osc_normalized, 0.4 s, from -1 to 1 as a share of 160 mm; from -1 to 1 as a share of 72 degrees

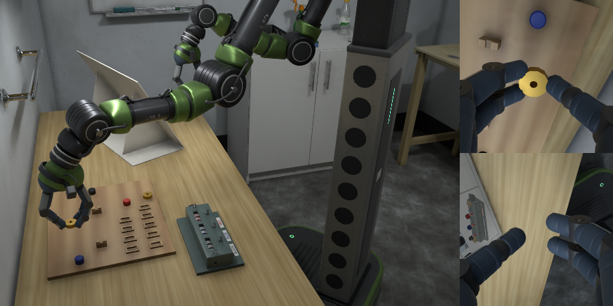R 448 153 174, -4 -3 -100, -45 -89 5, 18, tips 0 -18 146, 12 17 147, -12 17 147. L 302 821 95, 0 0 -100, 53 85 0, 16, tips 0 16 145, 12 -16 147, -12 -17 146. Base. Camera -430 1357 710, 45 -76 -47, -86 -52 1

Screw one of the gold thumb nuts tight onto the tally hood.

[0.000, 0.000, 0.000, 0.000, 0.000, 0.000, 0.71, 0.000, 0.000, 0.000, 0.000, 0.000, 0.000, 0.000, 0.000, 0.000, -0.094, -0.096, 0.041, 0.000, 0.000, 0.000, 0.99, 0.000, 0.000, 0.000, 0.000, 0.000, 0.000, 0.000, 0.000, 0.000, 0.000, 0.000, 0.000]
